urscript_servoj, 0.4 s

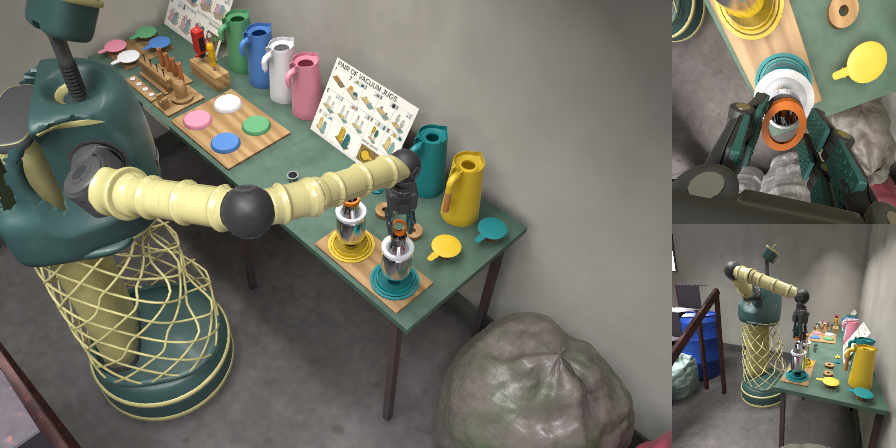R joints 116 41 50 83 -67 -72 -51, 864 -334 280, 1 0 -100, 99 -14 1, 43. Torso joints 698. Base. Camera 471 -1505 1665, 12 65 -75, 98 -19 -1
servoj([2.0316, 0.7140, 0.8681, 1.4428, -1.1645, -1.2490, -0.8937])
rq_move(158)
set_torso([0.698])
set_base([0.000, 0.000, 0.0000])

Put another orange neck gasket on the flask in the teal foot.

servoj([2.0228, 0.7110, 0.8596, 1.4450, -1.1707, -1.2287, -0.8838])
rq_move(159)
set_base([0.000, 0.000, -0.0003])
